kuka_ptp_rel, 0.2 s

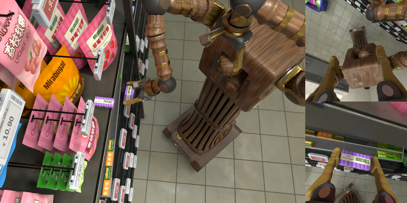R joints 130 12 36 116 -108 -76 144, 512 -228 1228, 54 -57 -61, -72 -69 0, 79. L joints 162 6 69 72 -20 -106 62, 299 7 1599, 0 0 -100, 0 -100 0, 100. Torso joints 628. Camera 715 194 2208, -24 -31 -92, -77 64 -1

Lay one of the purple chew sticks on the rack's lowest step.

R: PTP_REL {A1 -1.50, A2 -0.14, A3 -0.74, A4 0.13, A5 -2.40, A6 0.58, A7 0.75}
R: GRIP(69.6)
L: PTP_REL {A1 0.04, A2 0.12, A3 0.00, A4 0.32, A5 0.01, A6 0.19, A7 0.07}
SET_torso({t1 0.9})
